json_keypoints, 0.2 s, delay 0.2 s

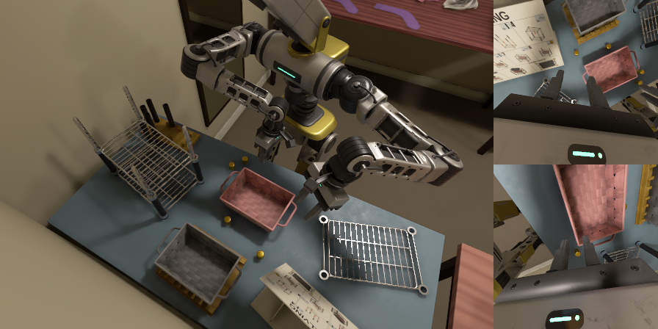R 296 83 191, 21 -1 -98, 97 16 20, 26. L 417 334 329, 38 -17 -91, -42 -91 -1, 44. Base. Camera 733 463 986, -38 -42 -82, -71 70 -2
{"right": {"points": [270.5, 84.3, 308.6, 273.4, 79.1, 186.5, 317.8, 86.5, 195.9]}, "left": {"points": [371.4, 354.7, 438.4, 403.0, 305.3, 328.9, 430.3, 363.5, 329.4]}, "base": [0.0, 0.0, 0.000]}

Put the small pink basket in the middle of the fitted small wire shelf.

{"right": {"points": [272.1, 110.3, 248.3, 272.7, 110.5, 126.2, 316.9, 119.4, 135.0]}, "left": {"points": [371.4, 354.6, 438.5, 403.1, 305.2, 329.0, 430.4, 363.3, 329.5]}, "base": [0.0, -0.1, 0.000]}
